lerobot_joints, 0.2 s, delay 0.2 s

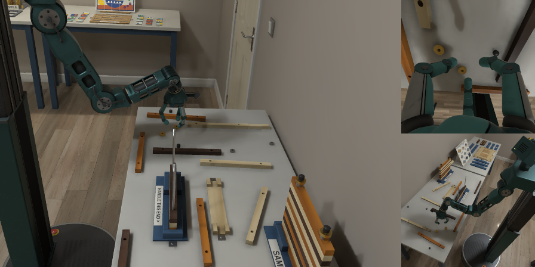R joints -13 20 93 29 -85 135, 504 154 80, 0 0 -100, -45 -89 0, 49, tips 0 -33 152, 29 17 152, -28 16 152. Torso joints 736. Base. Camera 391 -1294 864, 13 86 -50, 99 -12 6
{"j1.pos": -13.2, "j2.pos": 19.7, "j3.pos": 93.3, "j4.pos": 29.4, "j5.pos": -85.4, "j6.pos": 135.2, "grip.pos": 33, "thumb_x.pos": 0.0, "thumb_y.pos": -33.1, "thumb_z.pos": 152.5, "index_x.pos": 28.8, "index_y.pos": 16.6, "index_z.pos": 152.3, "middle_x.pos": -28.4, "middle_y.pos": 16.4, "middle_z.pos": 152.1, "t1.pos": 736.4, "forward.pos": 0.0, "left.pos": 0.0, "turn_left.pos": 0.0}

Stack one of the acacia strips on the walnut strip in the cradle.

{"j1.pos": -21.2, "j2.pos": 27.2, "j3.pos": 84.5, "j4.pos": 29.2, "j5.pos": -84.1, "j6.pos": 134.9, "grip.pos": 34, "thumb_x.pos": 0.0, "thumb_y.pos": -33.4, "thumb_z.pos": 152.2, "index_x.pos": 28.1, "index_y.pos": 16.4, "index_z.pos": 151.9, "middle_x.pos": -28.5, "middle_y.pos": 16.6, "middle_z.pos": 151.6, "t1.pos": 736.4, "forward.pos": 0.0, "left.pos": 0.0, "turn_left.pos": 0.0}
